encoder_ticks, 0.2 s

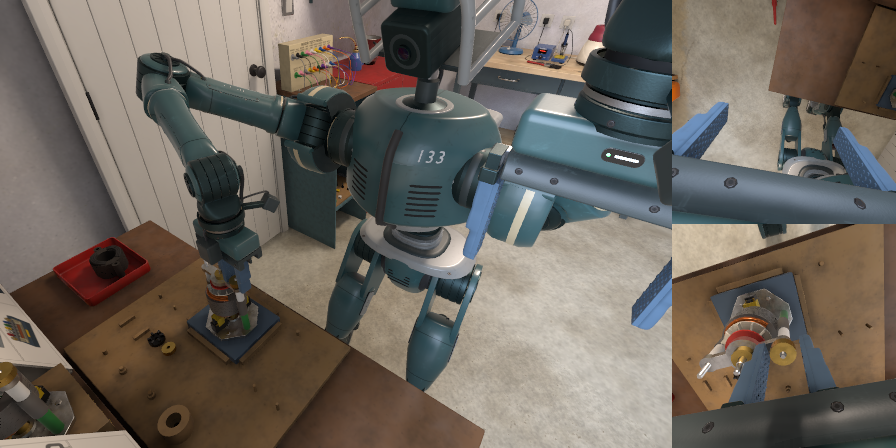R joints 120 44 -114 120 -72 78 73, 377 -161 176, 0 0 -100, 6 100 0, 32. L joints 156 43 -123 89 -45 109 -140, 380 258 448, 0 0 -100, 0 -100 0, 110. Torso joints 377. Base. Camera 635 229 640, -65 -45 -61, -58 82 1
3411,2546,750,3415,1223,2933,2880,32,3826,2533,653,3060,1534,3283,454,110,377,0,0,2048

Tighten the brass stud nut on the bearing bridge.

3388,2556,777,3417,1209,2949,2545,32,3826,2533,653,3061,1534,3282,454,110,377,0,0,2048
